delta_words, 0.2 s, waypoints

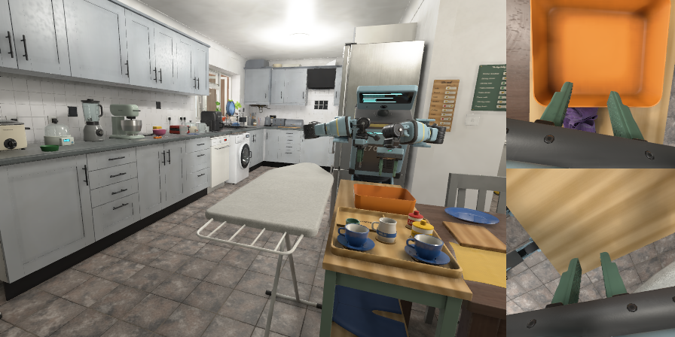R 625 247 1518, 0 100 0, -58 0 -81, 27. L 644 265 1232, -15 95 -28, -87 0 49, 47. Base. Camera 1207, 1 20 98, 100 -3 0

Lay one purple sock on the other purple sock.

R right 1 L right 27 up 5 away 50 tipaway 8 tipright 5 open 33 B500500500
